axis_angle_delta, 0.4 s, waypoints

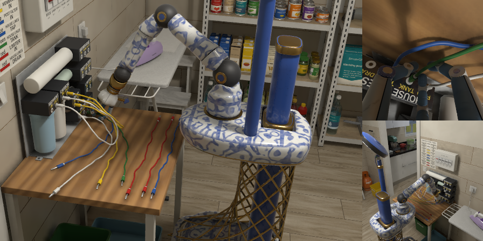R 634 -85 34, 48 -1 -88, -2 100 -2, 19, tips 0 -17 146, 15 9 146, -15 9 147. Base. Camera -40 1747 1075, 14 -87 -48, -98 -18 4

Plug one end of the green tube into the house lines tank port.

position: 0.2 0.0 0.6; rotation: 0.03 -1.00 0.09 9.3; gripper: 0.6; thumb: 0.0 0.7 -0.3; index: -0.9 -0.5 -0.5; middle: 0.9 -0.5 -0.5
base: 0.0 -0.1 0.0
